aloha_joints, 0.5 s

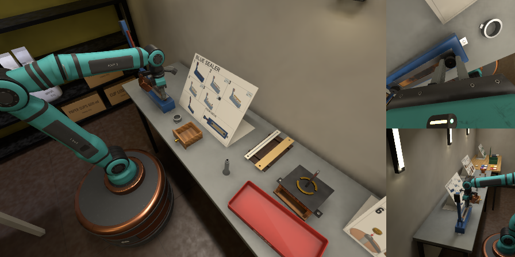R joints 18 -18 121 0 77 -162, 443 -121 98, 0 0 -100, -58 -82 0, 25. Base. Camera -87 -796 710, 50 46 -74, 60 -80 -9
[0.310, -0.322, 2.114, 0.006, 1.348, -2.835, 0.22, 0.000, 0.000, 0.000]

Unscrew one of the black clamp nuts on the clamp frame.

[0.309, -0.322, 2.113, 0.004, 1.347, -2.305, 0.32, 0.000, 0.000, 0.000]
